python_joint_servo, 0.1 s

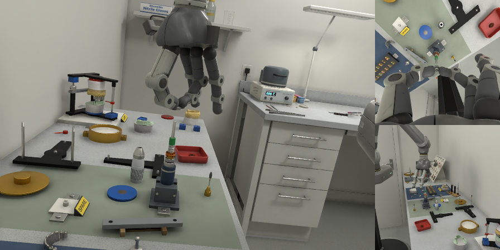R joints 26 15 24 125 -23 50 101, 479 -36 1062, 0 -2 -100, -34 -94 2, 7, tips 0 -18 159, 30 96 176, 0 13 161, -30 95 176. Torso joints 852. Camera 293 502 1181, 28 -92 -26, -94 -32 13
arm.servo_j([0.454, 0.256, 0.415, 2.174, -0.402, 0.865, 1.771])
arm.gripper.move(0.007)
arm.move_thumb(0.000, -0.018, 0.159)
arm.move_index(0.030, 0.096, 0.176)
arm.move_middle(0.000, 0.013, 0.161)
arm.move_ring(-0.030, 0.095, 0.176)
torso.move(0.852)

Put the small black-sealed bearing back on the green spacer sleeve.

arm.servo_j([0.450, 0.267, 0.411, 2.177, -0.405, 0.851, 1.782])
arm.gripper.move(0.000)
arm.move_thumb(0.000, -0.006, 0.152)
arm.move_index(0.030, 0.095, 0.176)
arm.move_middle(0.000, -0.005, 0.150)
